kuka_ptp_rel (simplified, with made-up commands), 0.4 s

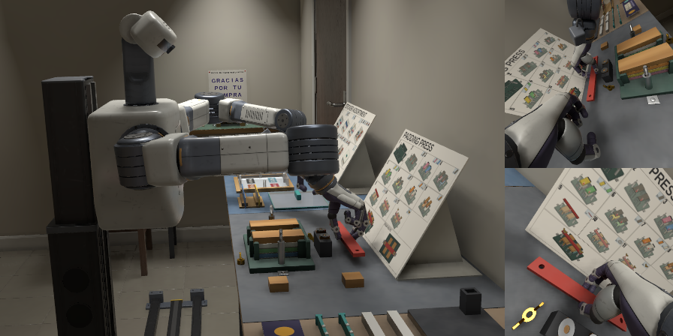R joints 95 20 -105 108 53 -76 95, 535 7 840, 0 0 -100, 100 4 0, 22, tips 15 25 124, 23 63 125, 6 63 125, -10 40 60, -21 40 54. L joints 99 70 -101 117 102 -50 -16, 476 217 889, 0 -1 -100, -50 86 0, 17, tips 17 -24 106, 17 -70 108, 6 -43 75, -10 -41 66, -21 -39 60. Torso joints 590. Base. Camera 212 -1449 1328, 6 98 -21, 100 -7 -3

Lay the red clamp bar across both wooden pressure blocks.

R: PTP_REL {A1 5.14, A2 1.42, A3 5.54, A4 7.10, A5 6.53, A6 -7.29, A7 1.72}
R: GRIP(7.3)
R: SET_ring({ring_x 0.1, ring_y 0.9, ring_z -2.5})
R: SET_little({little_x -0.2, little_y 1.3, little_z -2.0})
L: PTP_REL {A1 0.09, A2 -0.01, A3 0.05, A4 -0.03, A5 0.10, A6 -0.11, A7 -0.01}
L: GRIP(17.0)
SET_torso({t1 -1.0})
